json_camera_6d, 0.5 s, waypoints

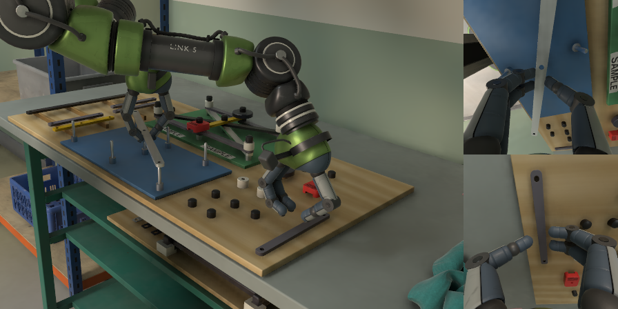R 101 98 804, -4 93 37, -72 -28 63, 22, tips 0 -20 129, 12 19 131, -12 19 131. L -174 -45 1049, -9 93 35, 95 -3 32, 10, tips 0 13 144, 12 -14 146, -12 -14 146. Base. Camera 429, 4 -93 -37
{"right": {"position": [0.101, 0.098, 0.804], "rotation": [-0.690, 0.236, -0.684, -0.722, -0.283, 0.631], "gripper": 0.022, "thumb": [0.000, -0.020, 0.129], "index": [0.012, 0.019, 0.131], "middle": [-0.012, 0.019, 0.131]}, "left": {"position": [-0.174, -0.045, 1.049], "rotation": [-0.310, -0.358, 0.881, 0.946, -0.026, 0.322], "gripper": 0.010, "thumb": [0.000, 0.013, 0.144], "index": [0.012, -0.014, 0.146], "middle": [-0.012, -0.014, 0.146]}, "base": [0.000, 0.000, 0.000]}

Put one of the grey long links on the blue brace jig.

{"right": {"position": [0.101, 0.098, 0.804], "rotation": [-0.690, 0.236, -0.684, -0.722, -0.283, 0.631], "gripper": 0.022, "thumb": [0.000, -0.020, 0.129], "index": [0.012, 0.019, 0.131], "middle": [-0.012, 0.019, 0.131]}, "left": {"position": [-0.175, -0.041, 1.050], "rotation": [-0.310, -0.359, 0.881, 0.946, -0.025, 0.323], "gripper": 0.000, "thumb": [0.000, -0.006, 0.135], "index": [0.012, 0.005, 0.138], "middle": [-0.012, 0.005, 0.138]}, "base": [0.000, 0.000, 0.000]}
